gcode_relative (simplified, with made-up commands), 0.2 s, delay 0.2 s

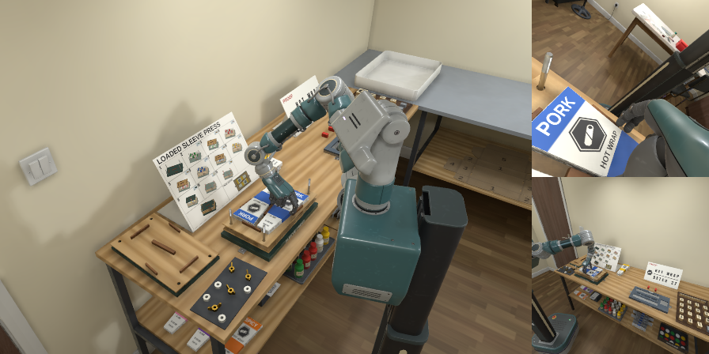R 318 -373 95, 0 0 -100, -93 36 0, 70, tips 15 5 124, 24 90 126, 7 88 125, -10 43 56, -22 42 51. Base. Camera 112 685 1062, 19 -77 -61, -97 -24 0

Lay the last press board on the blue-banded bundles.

G91 G1 X0.1 Y-0.5 Z4.6 A0.0 B0.0 C0.0 S77.1
M100 (index) 0.0 -1.2 0.0
M100 (ring) 0.0 -2.3 2.5
M100 (little) 0.9 -2.3 3.2
